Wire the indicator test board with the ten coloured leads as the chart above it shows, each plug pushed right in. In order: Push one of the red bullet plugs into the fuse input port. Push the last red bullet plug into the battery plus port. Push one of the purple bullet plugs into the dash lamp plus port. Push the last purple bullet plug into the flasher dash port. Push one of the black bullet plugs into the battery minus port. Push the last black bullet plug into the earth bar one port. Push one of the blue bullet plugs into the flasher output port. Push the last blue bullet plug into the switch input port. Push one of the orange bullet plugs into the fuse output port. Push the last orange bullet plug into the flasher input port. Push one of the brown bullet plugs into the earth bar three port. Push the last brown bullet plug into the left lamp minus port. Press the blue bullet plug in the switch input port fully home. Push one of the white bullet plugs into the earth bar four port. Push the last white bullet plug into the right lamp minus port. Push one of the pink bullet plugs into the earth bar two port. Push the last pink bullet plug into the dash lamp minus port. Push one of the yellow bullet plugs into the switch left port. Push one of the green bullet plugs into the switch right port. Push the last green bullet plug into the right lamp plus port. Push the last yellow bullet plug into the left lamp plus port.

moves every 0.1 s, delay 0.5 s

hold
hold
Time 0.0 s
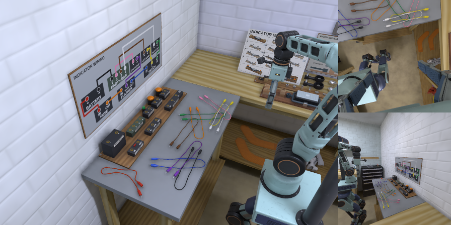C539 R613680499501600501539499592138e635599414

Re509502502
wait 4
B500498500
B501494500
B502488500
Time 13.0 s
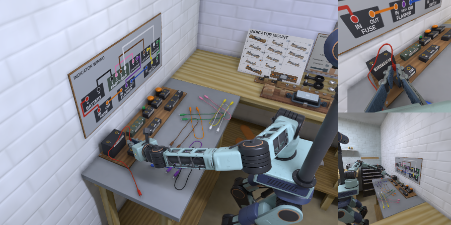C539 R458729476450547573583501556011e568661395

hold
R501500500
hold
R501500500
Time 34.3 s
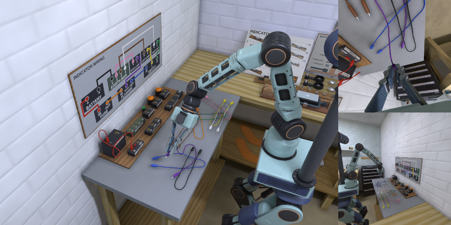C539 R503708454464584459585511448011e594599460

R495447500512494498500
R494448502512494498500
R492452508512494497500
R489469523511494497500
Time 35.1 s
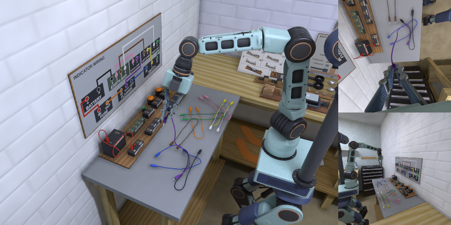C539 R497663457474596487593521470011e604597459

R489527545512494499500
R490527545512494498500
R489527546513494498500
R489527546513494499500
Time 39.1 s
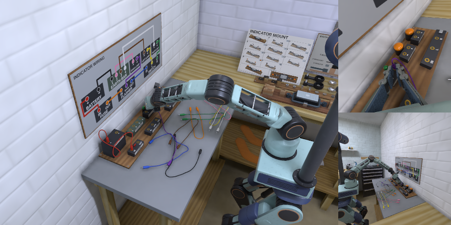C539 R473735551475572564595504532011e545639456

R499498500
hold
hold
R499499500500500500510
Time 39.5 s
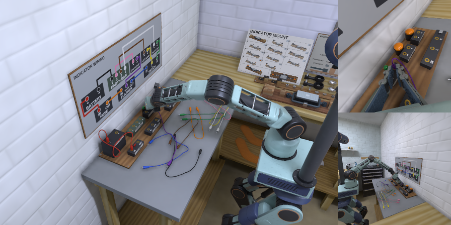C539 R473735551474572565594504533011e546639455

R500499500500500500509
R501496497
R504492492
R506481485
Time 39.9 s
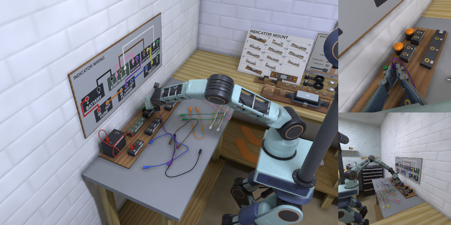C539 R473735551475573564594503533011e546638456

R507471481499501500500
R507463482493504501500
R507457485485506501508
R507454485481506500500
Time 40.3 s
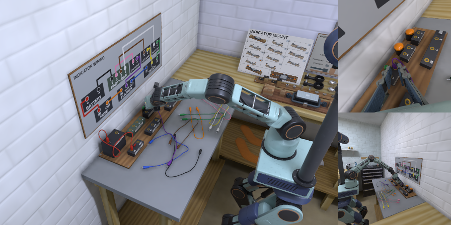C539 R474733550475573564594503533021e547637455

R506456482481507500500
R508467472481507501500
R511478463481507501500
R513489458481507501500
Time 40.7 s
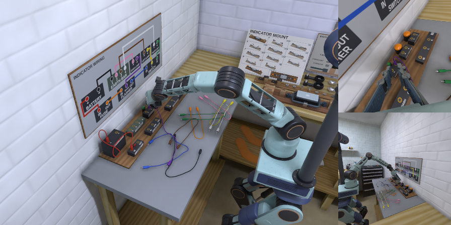C539 R477717542477579557596508528022e557624456

R512498455481507501500
R513505455481507501500
R514508456481507501500
R513511457480507501500
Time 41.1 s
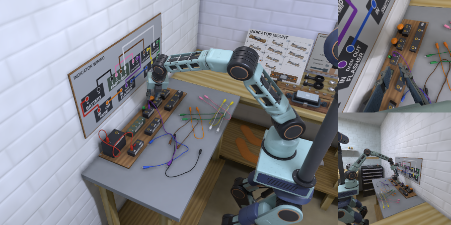C539 R481702531481591536598515515028e567614463

R513513458480507501500
R513517459481507500500
R512520461481506501500
R512523462481506501500
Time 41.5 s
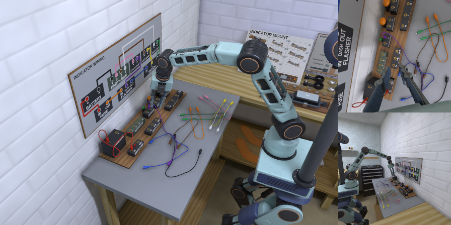C539 R487703512482597513598518500028e574609464

R512523463481507501500
R512524463481507501500
R511526464481507501500
R511530466481507501500
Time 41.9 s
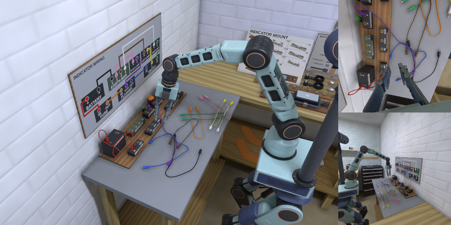C539 R493711492480597484597517484028e578607467

R510532470481507501500
R508532477482507501500e481515517
R506528484483506501500e479518519
R504520491486505501500e483517519
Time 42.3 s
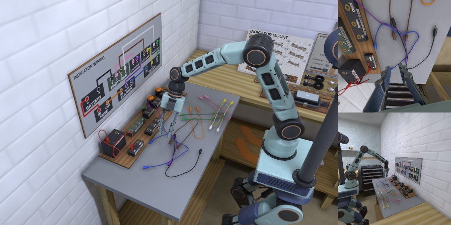C539 R498721478477590463595512471028e578607471

R503513496489504501500e488513516
hold
R500502500
R500500500500500500500
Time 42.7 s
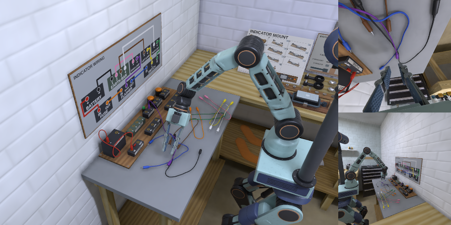C539 R502734467471577443591504459028e570613478

hold
R500501500500500500489
R502508499500502500500
R503514499500504500500
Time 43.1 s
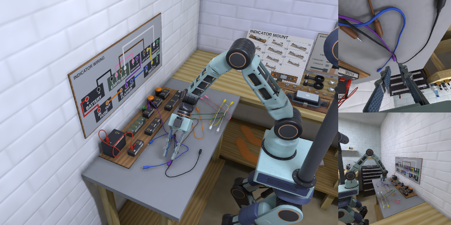C539 R502737466469571436590500456028e567616482

R502516499
R500513499
R500510500
R500506501
hold
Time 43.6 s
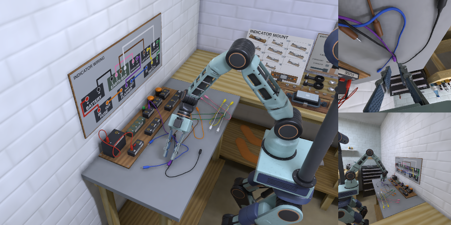C539 R503740466467570437588500453017e566617483

hold
R500500500500500500483
hold
hold
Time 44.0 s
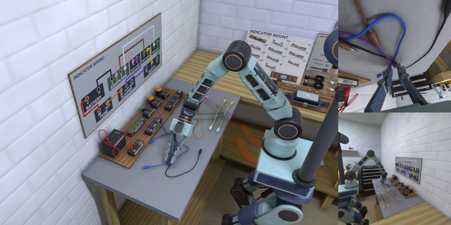C539 R503745466466570437588500453017e564620484

hold
hold
hold
hold
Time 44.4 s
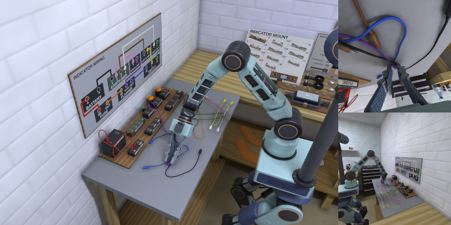C539 R503745466466570437588500453012e564620484

hold
R500497501
R499492501
R499485502504496501500
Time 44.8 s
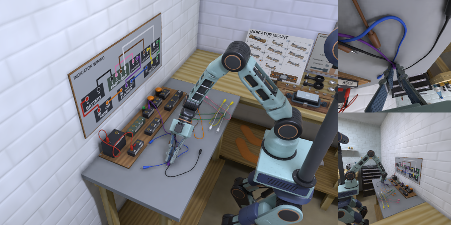C539 R503745466466570437588500453011e564620484

R498479503509492502500
R498473503513490503500
R498472503513489504500
R498472505513488504500
R497472507514488504500
R496474509514489504500
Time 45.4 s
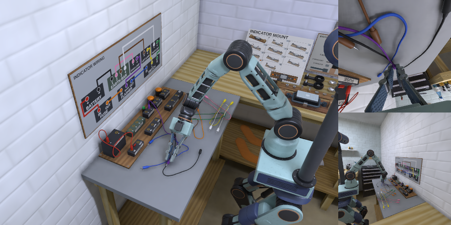C539 R503740466468572439590503456011e568616481

R495476512514489504500
R494479516514488504500
R493482518513488504500
R492485520513489504500
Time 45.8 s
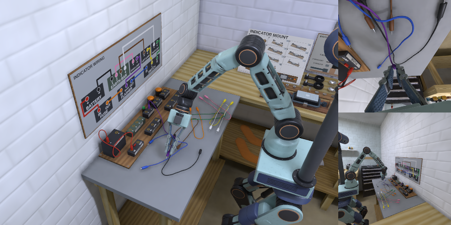C539 R502727469473583451596517476011e577608474

R491489523514489504500
R491493524514488504500
R491495524514488504500
R491497525514489505500
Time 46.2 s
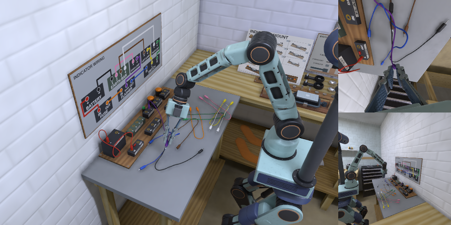C539 R499718474474589463596526495011e582604470

R491497525514489505500
R490497526514489504500
R490498526514489504500
R490498526514489504500
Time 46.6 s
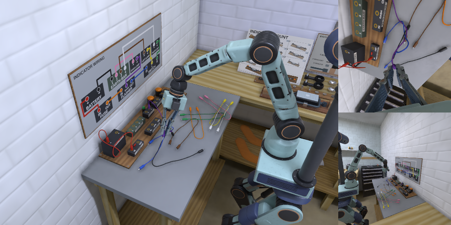C539 R495714486474594479593531521011e583604469

R491498527514489505500
R491499526514489505500
R491501526515488504500
R491504526514488504500
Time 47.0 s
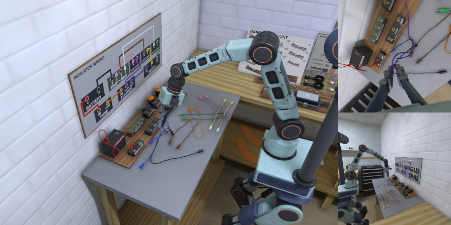C539 R491712495470595492586531540011e582604469

R491507526514489504500
R493513524514489505500
R494518520514489505500
R495523516514489504500
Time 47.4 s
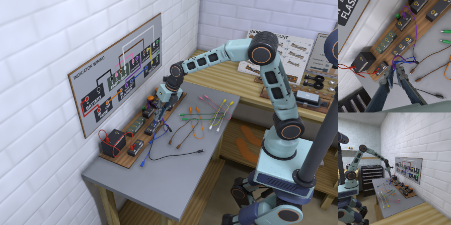C539 R487712507463593505576526560011e581605470

R496526511514488504500
R499526508514489504500
R501522505513490504500
R500514502508493503500
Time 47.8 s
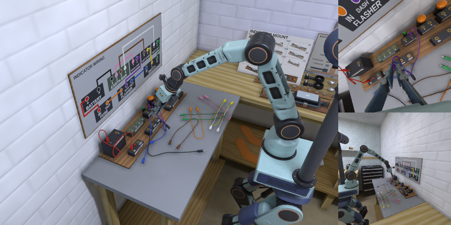C539 R483716517455588517562517576011e579606472

R500509501
R500504500
hold
hold
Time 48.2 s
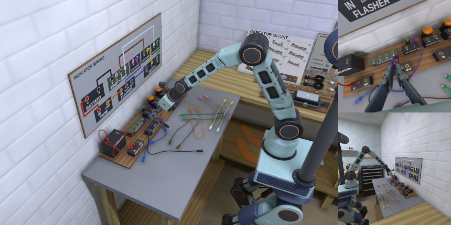C539 R482727522446580526548503588011e575609476

hold
hold
hold
hold
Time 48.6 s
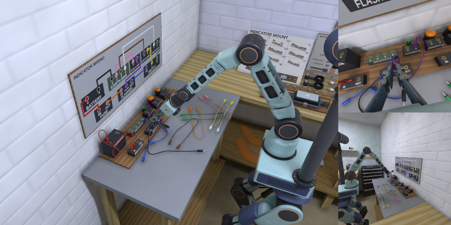C539 R482730522444578528544500590011e574610478

R500502499
R500504498501500500500
R500506498
R500506499
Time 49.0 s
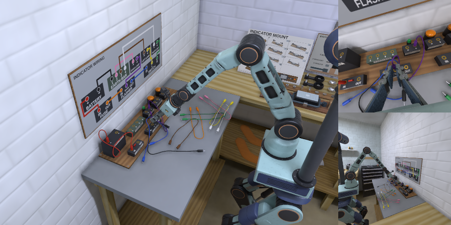C539 R482730522444578528544500590011e574610478

R501506500
R501507500
R501512500499500499500
R502516499499500498500
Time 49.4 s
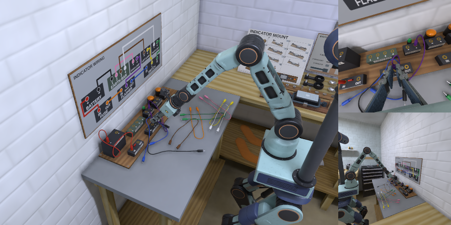C539 R482732521444578528544499590011e573611477

R502517499498500497500
R503520498498500496500
R503518498
R503516498
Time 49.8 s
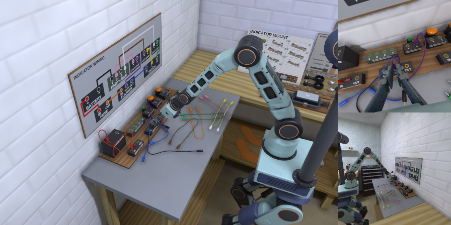C539 R482734521443578528544499590011e572612479

R502509499498500497500
R500501500499500498500
R500499500
R500499500500500499500
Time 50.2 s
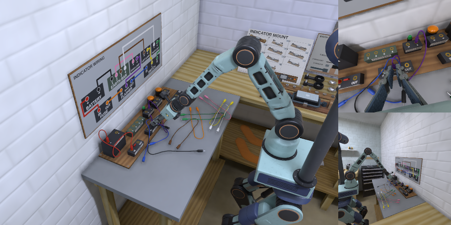C539 R482735521443577528544499590011e571613479

hold
hold
R500500500500500500510
R500499500500500500509
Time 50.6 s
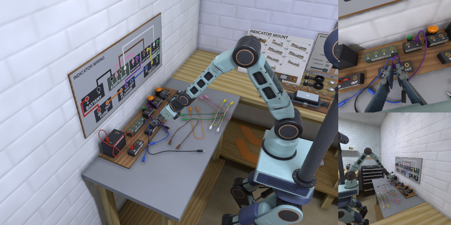C539 R482735521444578528544499590011e571612479

R503496499
R506492497
R511483494
R514473492499500499500
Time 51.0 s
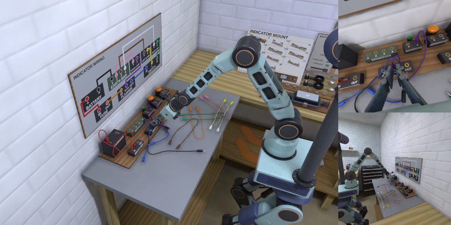C539 R482735521444578528544499590017e571612479

R514465492498498493500
R512460493497496486508
R510458493496495482500
R511458494495495481500
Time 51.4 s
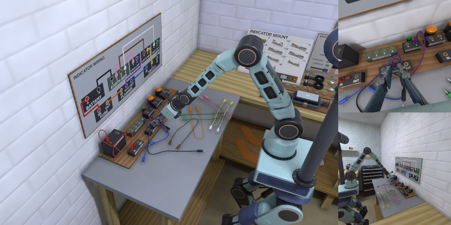C539 R484731520444578528544499590020e575609476

R517466490495495481500
R523478483496495481500
R528494479496495481500
R529507478496495481500
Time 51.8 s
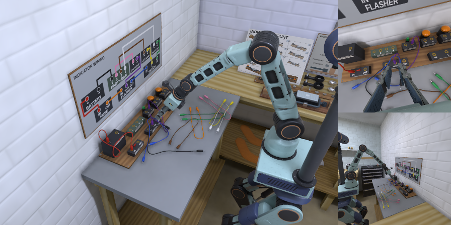C539 R490715517456587523539495592028e584603469

R529516478496495481500e486507494
R528518478495495481500
R527518478495495481500
R528518479495495481500
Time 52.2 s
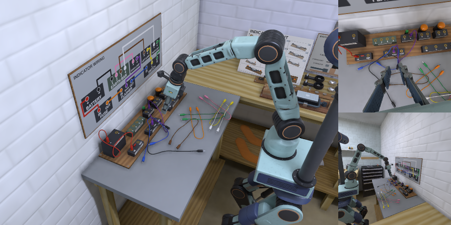C539 R499705510481597515530492595028e586602467

R528519477496495481500
R527520478496495482500
R526521479496495482500
R525523480495495481500
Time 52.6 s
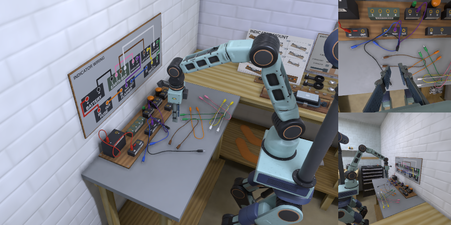C539 R512712501507599508520490597028e580605465

R523526481495495481500
R521528483496495482500
R517527486496495482500
R512524489496496483500
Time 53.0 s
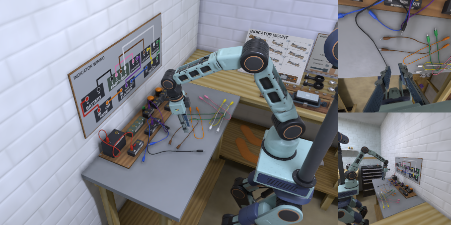C539 R524721492533594504510492599028e572610464

R508518493496497485500
R504511496497497490500
hold
R501502500500500499500
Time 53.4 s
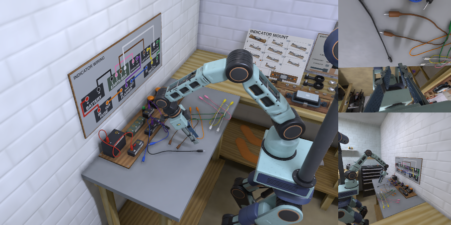C539 R534734484561579503500497600028e559621462

R500500500500500500500
hold
hold
hold
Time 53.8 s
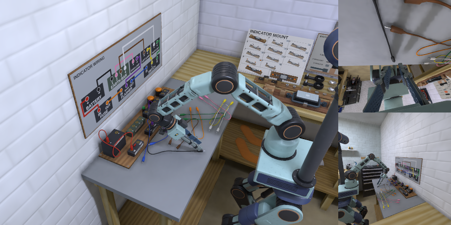C539 R536738483570571502496500600028e550631463

R501507501500500500495
R502515502
R501517502
R500514501
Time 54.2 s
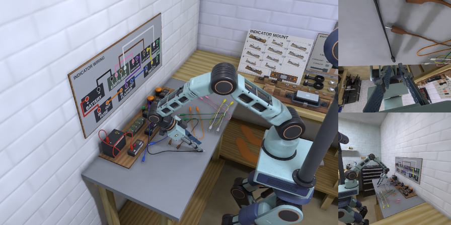C539 R536738483570571502496501600028e550631463

R500509500
R500506500
hold
hold
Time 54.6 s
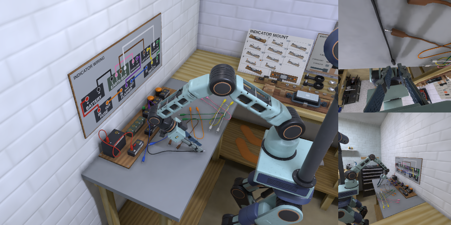C539 R536743483571571502496501600023e548634463

R500500500500500500477
hold
hold
hold
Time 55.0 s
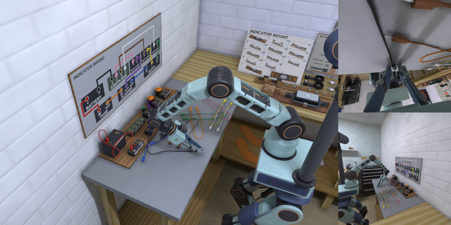C539 R536746483571571502496501600023e547635463

hold
hold
hold
hold
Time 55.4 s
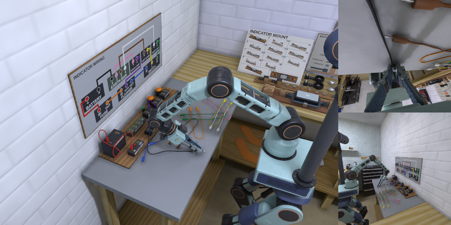C539 R536746483571571502496501600012e547635463

R498494498e501498495
R497485497500501501500
R494472494502502504500
R491460491503503508500
R487453486504504510500
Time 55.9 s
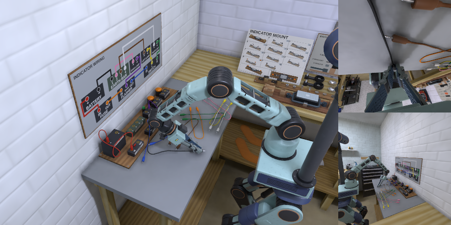C539 R536746483571571502496501600011e547635463

R482451483505505511500
R477454479505505511500
R474459476504504511500
R471461473504504511500
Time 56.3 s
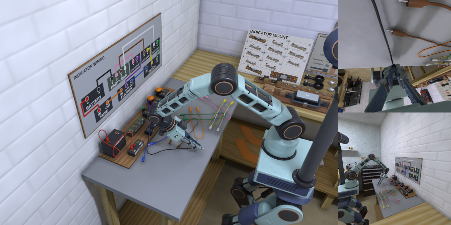C539 R533732480564577502500497600011e553627461

R469463472504505512500
R470465472504505512500
R470464472505505512500
R469464472505504512500
